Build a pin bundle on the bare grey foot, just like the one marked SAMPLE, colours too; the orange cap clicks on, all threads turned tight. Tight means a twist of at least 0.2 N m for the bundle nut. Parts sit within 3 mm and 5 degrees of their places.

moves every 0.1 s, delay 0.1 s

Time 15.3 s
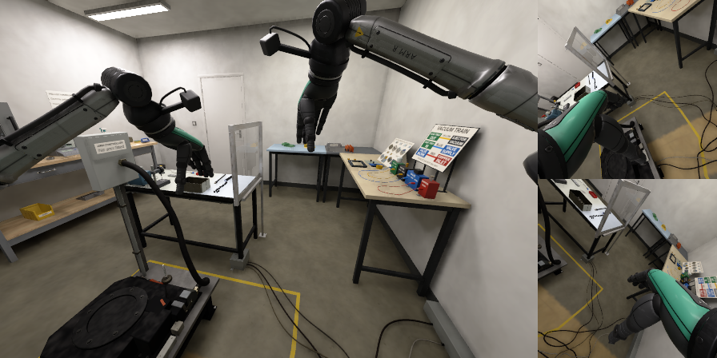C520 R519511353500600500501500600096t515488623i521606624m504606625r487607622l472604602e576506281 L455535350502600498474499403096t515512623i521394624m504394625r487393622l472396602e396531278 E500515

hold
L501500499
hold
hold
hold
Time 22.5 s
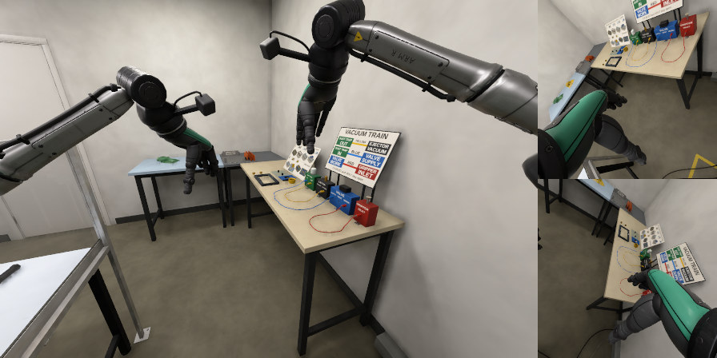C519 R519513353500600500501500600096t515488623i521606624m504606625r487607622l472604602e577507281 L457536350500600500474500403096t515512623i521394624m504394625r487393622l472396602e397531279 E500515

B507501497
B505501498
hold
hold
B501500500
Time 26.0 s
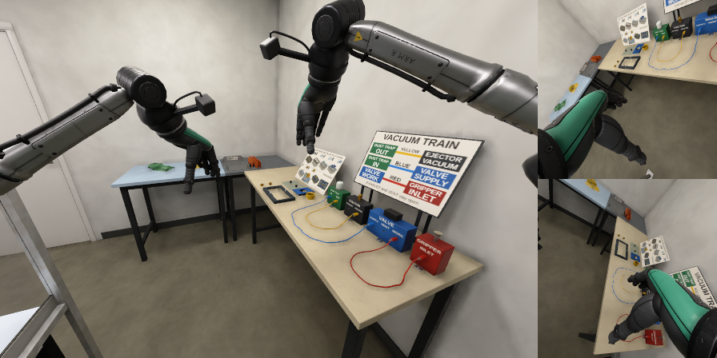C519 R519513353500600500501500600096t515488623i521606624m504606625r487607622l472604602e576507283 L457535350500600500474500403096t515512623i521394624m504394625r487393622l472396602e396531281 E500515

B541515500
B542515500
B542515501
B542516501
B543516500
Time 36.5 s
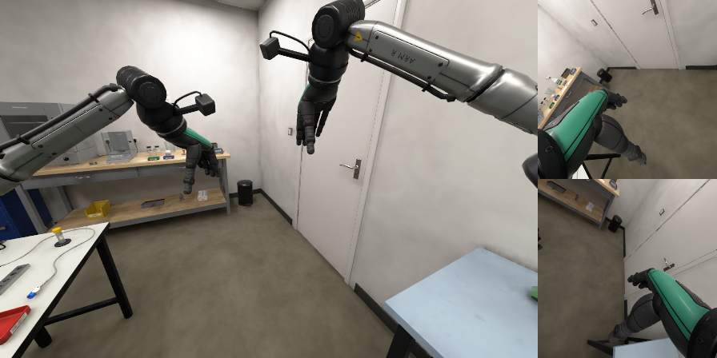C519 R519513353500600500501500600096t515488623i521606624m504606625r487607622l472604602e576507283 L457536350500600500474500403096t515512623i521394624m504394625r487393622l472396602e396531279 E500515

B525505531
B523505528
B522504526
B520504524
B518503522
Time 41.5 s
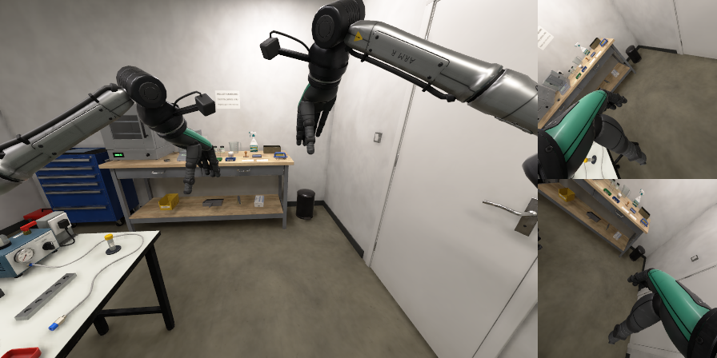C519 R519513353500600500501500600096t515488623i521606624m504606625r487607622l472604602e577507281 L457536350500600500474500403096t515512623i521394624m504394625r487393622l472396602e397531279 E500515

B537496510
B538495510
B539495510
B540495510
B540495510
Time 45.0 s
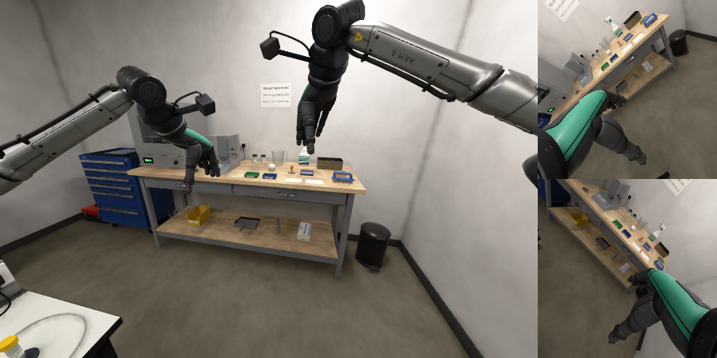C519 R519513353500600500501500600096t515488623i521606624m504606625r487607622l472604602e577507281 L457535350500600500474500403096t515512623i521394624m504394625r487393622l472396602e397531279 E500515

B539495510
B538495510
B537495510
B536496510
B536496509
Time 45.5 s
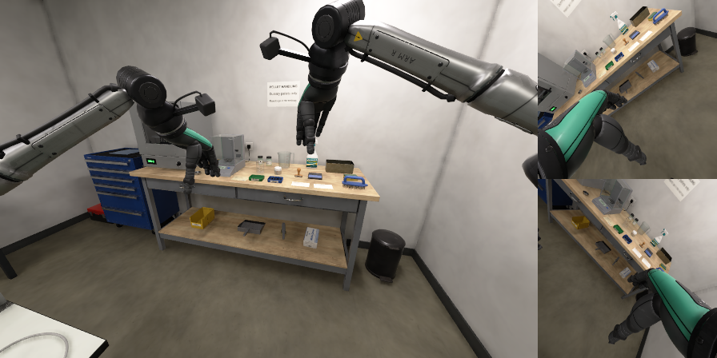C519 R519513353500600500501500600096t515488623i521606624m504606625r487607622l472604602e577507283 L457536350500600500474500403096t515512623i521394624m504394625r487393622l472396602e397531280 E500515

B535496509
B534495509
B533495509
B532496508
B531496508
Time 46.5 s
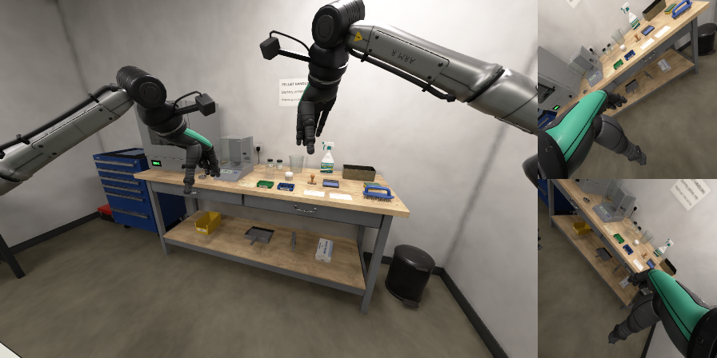C519 R519513353500600500501500600096t515488623i521606624m504606625r487607622l472604602e577507280 L457536350500600500474500403096t515512623i521394624m504394625r487393622l472396602e397531278 E500515

B525497507
B524497506
B523497506
B522497506
B521497505
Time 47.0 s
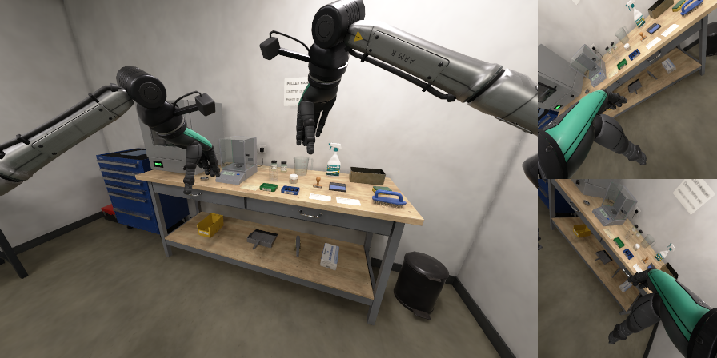C519 R519513353500600500501500600096t515488623i521606624m504606625r487607622l472604602e577507281 L457536350500600500474500403096t515512623i521394624m504394625r487393622l472396602e397531279 E500515

B519497505
B518498505
B517498504
B516498504
B514498504
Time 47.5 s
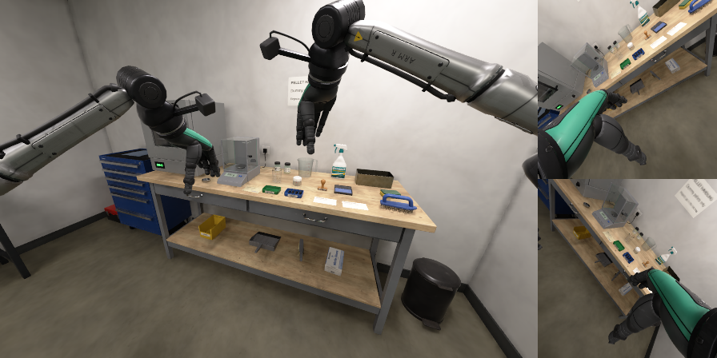C519 R519513353500600500501500600096t515488623i521606624m504606625r487607622l472604602e577507281 L457535350500600500474500403096t515512623i521394624m504394625r487393622l472396602e397531279 E500515

B513498504
B512498503
B511499503
B510499502
B508499502
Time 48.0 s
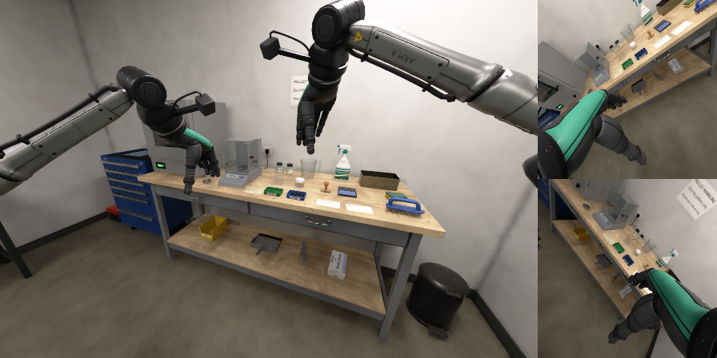C519 R519513353500600500501500600096t515488623i521606624m504606625r487607622l472604602e577507281 L457535350500600500474500403096t515512623i521394624m504394625r487393622l472396602e397531279 E500515

B507499502
B505499501
B504499501
hold
B502500501
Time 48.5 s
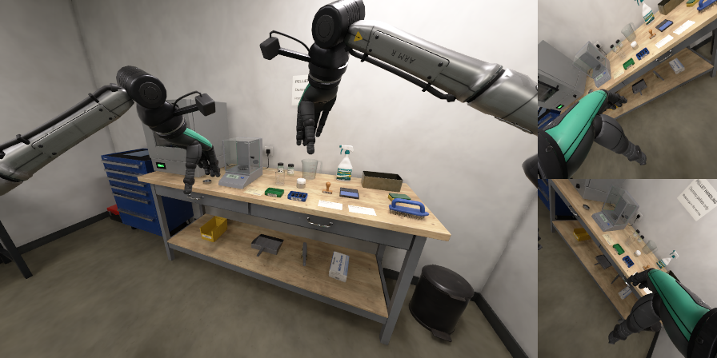C519 R519513353500600500501500600096t515488623i521606624m504606625r487607622l472604602e577507281 L457536350500600500474500403096t515512623i521394624m504394625r487393622l472396602e397531279 E500515

hold
B502500501
B503500502
B504500503
B506500504
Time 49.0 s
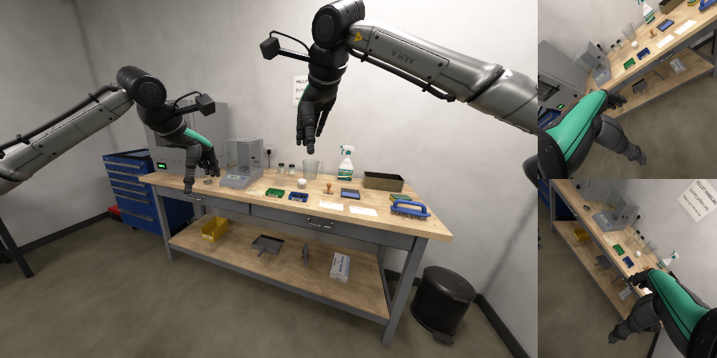C519 R519513353500600500501500600096t515488623i521606624m504606625r487607622l472604602e577507281 L457535350500600500474500403096t515512623i521394624m504394625r487393622l472396602e397531279 E500515

B508499505
B509499506
B510500507
B512500509
B514499510
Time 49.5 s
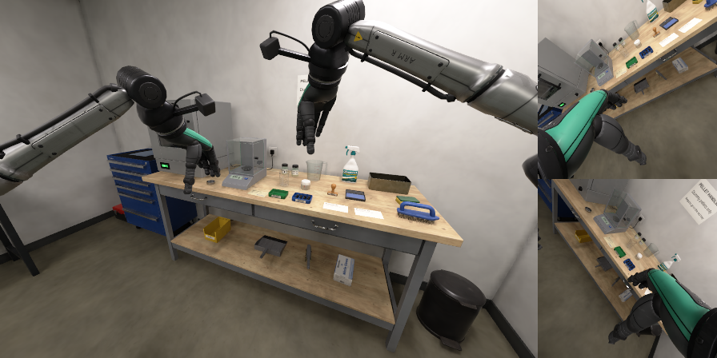C519 R519513353500600500501500600096t515488623i521606624m504606625r487607622l472604602e577507281 L457535350500600500474500403096t515512623i521394624m504394625r487393622l472396602e397531279 E500515

B516499511
B517500511
B518500512
B520499513
B521499515
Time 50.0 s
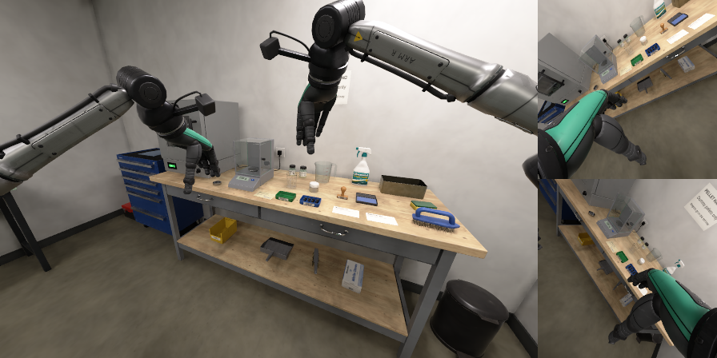C519 R519513353500600500501500600096t515488623i521606624m504606625r487607622l472604602e577507281 L457535350500600500474500403096t515512623i521394624m504394625r487393622l472396602e397531279 E500515

B522499516
B524499516
B525499517
B526500518
B528500519
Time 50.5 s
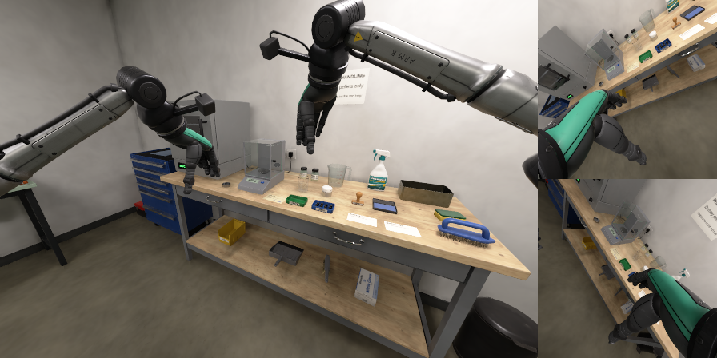C519 R519513353500600500501500600096t515488623i521606624m504606625r487607622l472604602e577507281 L457535350500600500474500403096t515512623i521394624m504394625r487393622l472396602e397531279 E500515

B529499519
B530499520
B531499521
B532499522
B533499523
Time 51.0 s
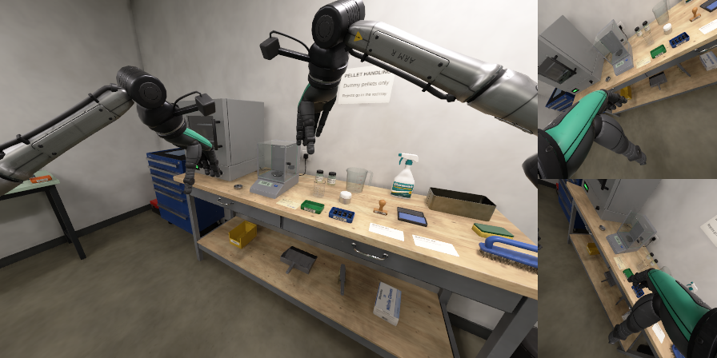C519 R519513353500600500501500600096t515488623i521606624m504606625r487607622l472604602e576507283 L457535350500600500474500403096t515512623i521394624m504394625r487393622l472396602e396531280 E500515

B534499524
B535499524
B536499525
B537500525
B538499526
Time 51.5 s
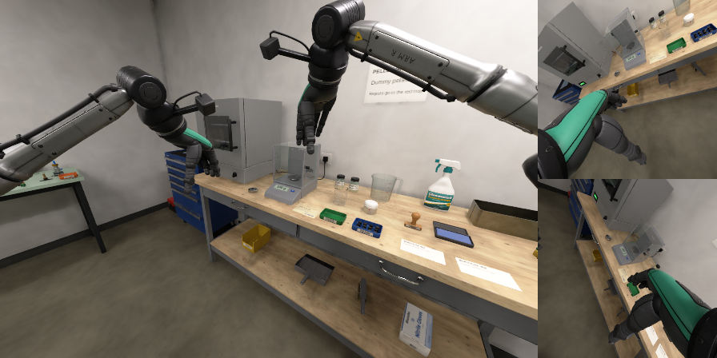C519 R519513353500600500501500600096t515488623i521606624m504606625r487607622l472604602e577507281 L457535350500600500474500403096t515512623i521394624m504394625r487393622l472396602e397531279 E500515

B539499526
B539499527
B540500527
B540499528
B541499528
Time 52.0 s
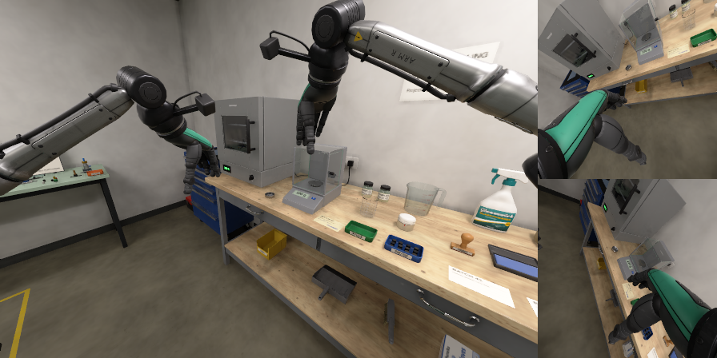C519 R519513353500600500501500600096t515488623i521606624m504606625r487607622l472604602e577507281 L457535350500600500474500403096t515512623i521394624m504394625r487393622l472396602e397531279 E500515

B542499529
B542499529
B542499529
B543499529
B544499529
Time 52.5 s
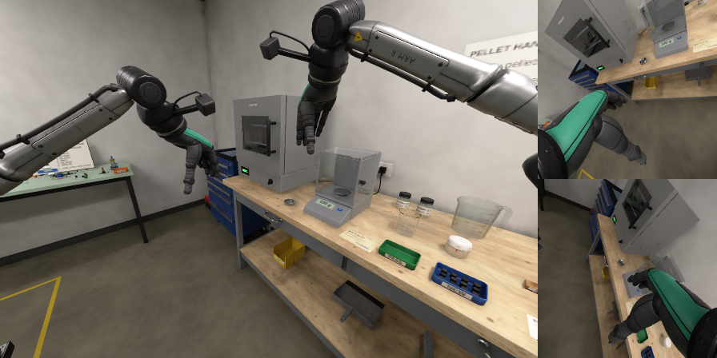C519 R519513353500600500501500600096t515488623i521606624m504606625r487607622l472604602e577507281 L457536350500600500474500403096t515512623i521394624m504394625r487393622l472396602e397531279 E500515

B543500530
B543500530
B544499530
B544499530
B544499530
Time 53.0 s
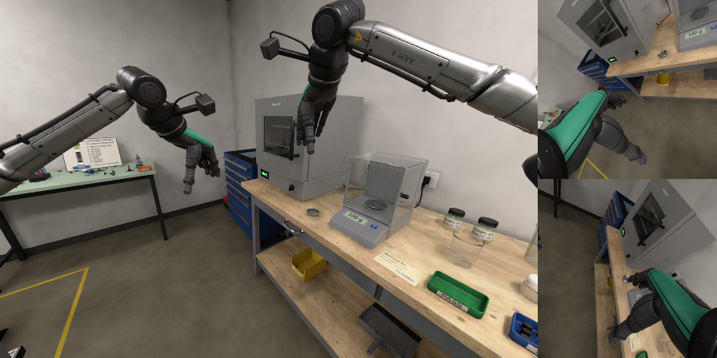C519 R519513353500600500501500600096t515488623i521606624m504606625r487607622l472604602e577507281 L457535350500600500474500403096t515512623i521394624m504394625r487393622l472396602e397531279 E500515

B544499530
B544499530
B543499530
B543499530
B543500529
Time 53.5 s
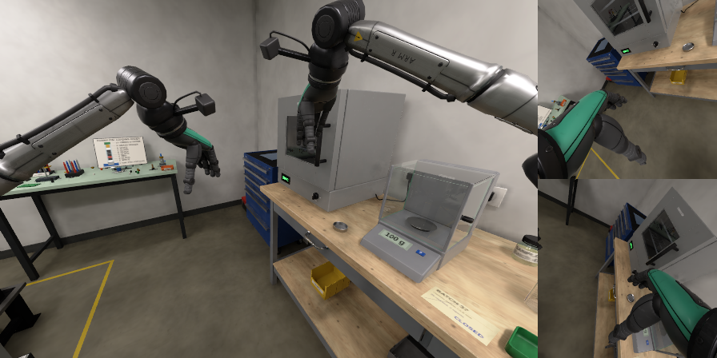C519 R519513353500600500501500600096t515488623i521606624m504606625r487607622l472604602e577507281 L457536350500600500474500403096t515512623i521394624m504394625r487393622l472396602e397531279 E500515

B543500529
B543499529
B542499529
B541499528
B541499528
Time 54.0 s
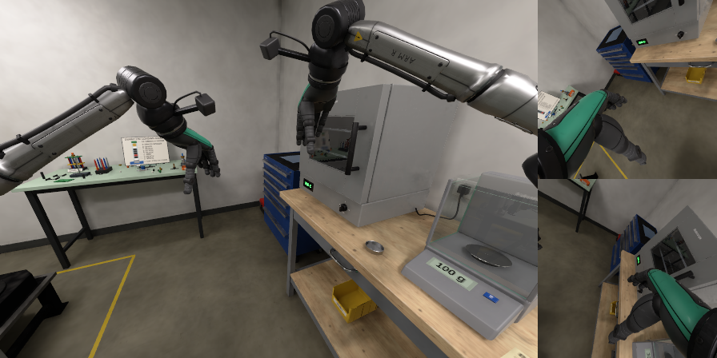C519 R519513353500600500501500600096t515488623i521606624m504606625r487607622l472604602e576507283 L457536350500600500474500403096t515512623i521394624m504394625r487393622l472396602e396531280 E500515

B541499528
B540499527
B539499527
B538499526
B537499526
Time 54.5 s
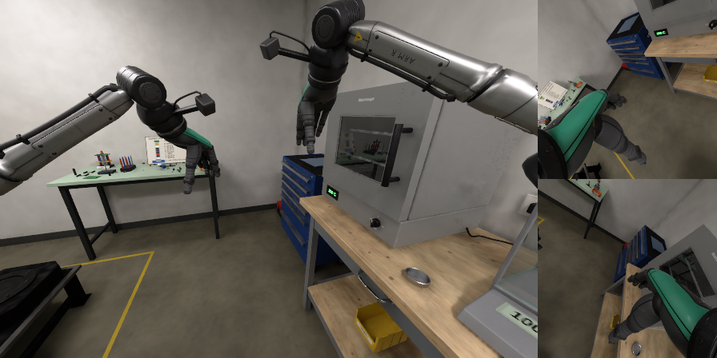C519 R519513353500600500501500600096t515488623i521606624m504606625r487607622l472604602e576507283 L457536350500600500474500403096t515512623i521394624m504394625r487393622l472396602e396531280 E500515

B537499525
B536499525
B535500524
B534500523
B533499522
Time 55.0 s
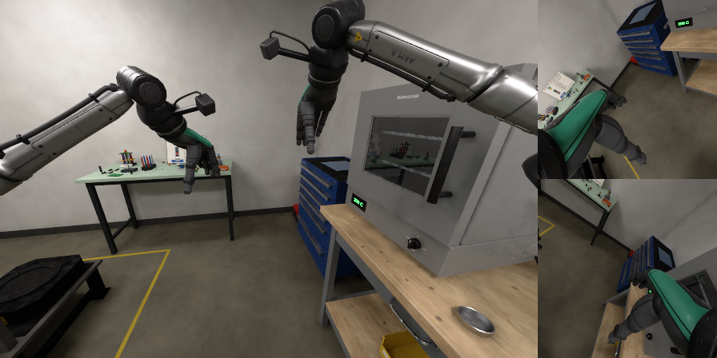C519 R519513353500600500501500600096t515488623i521606624m504606625r487607622l472604602e577507281 L457536350500600500474500403096t515512623i521394624m504394625r487393622l472396602e397531278 E500515

B532499522
B531499521
B530499520
B528499520
B527499519
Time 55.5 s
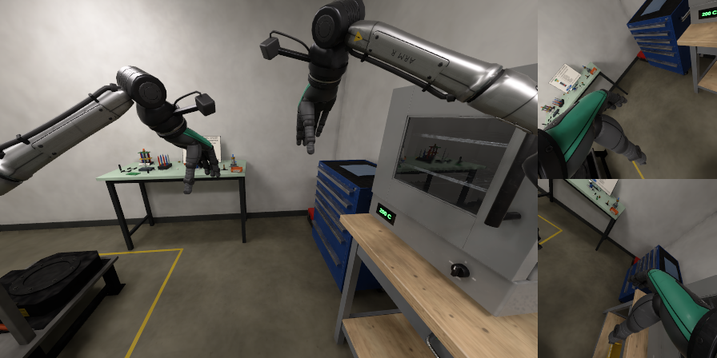C519 R519513353500600500501500600096t515488623i521606624m504606625r487607622l472604602e576507283 L457535350500600500474500403096t515512623i521394624m504394625r487393622l472396602e396531279 E500515

B526499518
B525500517
B523500516
B522499515
B521499514
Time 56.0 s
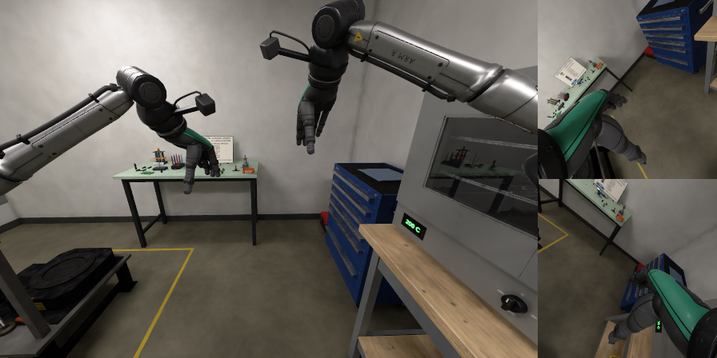C519 R519513353500600500501500600096t515488623i521606624m504606625r487607622l472604602e577507281 L457536350500600500474500403096t515512623i521394624m504394625r487393622l472396602e397531278 E500515

B520499513
B518499512
B516500511
B515500510
B513499510
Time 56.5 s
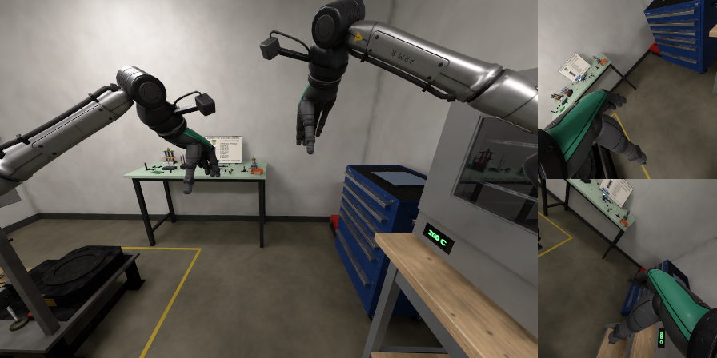C519 R519513353500600500501500600096t515488623i521606624m504606625r487607622l472604602e577507280 L457536350500600500474500403096t515512623i521394624m504394625r487393622l472396602e397531278 E500515

B512499509
B511500507
B509500506
B507500505
B506500504
